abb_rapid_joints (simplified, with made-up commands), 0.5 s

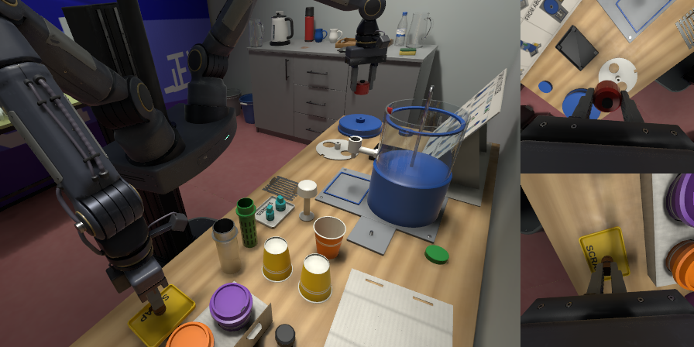R joints 64 30 18 111 -43 31 -78, 297 -483 65, 1 1 -100, 90 -44 0, 11. L joints -16 43 -32 69 1 69 109, 576 271 251, 1 1 -100, -89 -46 -1, 43. Torso joints 500. Base. Camera 632 -691 543, -35 76 -55, 93 37 -7
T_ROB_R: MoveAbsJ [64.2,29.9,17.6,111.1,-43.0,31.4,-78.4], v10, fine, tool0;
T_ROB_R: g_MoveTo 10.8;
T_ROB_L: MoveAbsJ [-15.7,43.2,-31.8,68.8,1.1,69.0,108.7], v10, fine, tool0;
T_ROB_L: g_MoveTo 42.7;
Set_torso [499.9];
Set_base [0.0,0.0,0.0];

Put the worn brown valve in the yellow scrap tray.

T_ROB_R: MoveAbsJ [63.9,32.0,16.8,110.5,-44.7,30.4,-79.0], v30, fine, tool0;
T_ROB_R: g_MoveTo 0.5;
T_ROB_L: g_MoveTo 34.0;
Set_base [-0.2,0.0,0.0];
